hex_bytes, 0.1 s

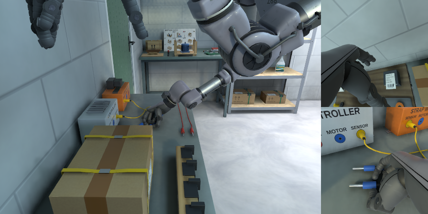R -61 499 914, -29 83 -47, -72 13 68, 10, tips 15 29 109, 22 64 110, 5 44 75, -11 40 66, -27 37 59. L -82 25 302, 0 100 0, 93 0 37, 96, tips 15 12 123, 26 -105 124, 5 -106 125, -16 -106 122, -40 -102 103. Base. Camera 498, -1 40 92, 100 2 0

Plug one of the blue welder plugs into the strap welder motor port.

800800800800800800E46800800800800800800800800800800800800800800800800800800800800800000800800800800800800800800800800800800800800800800800800
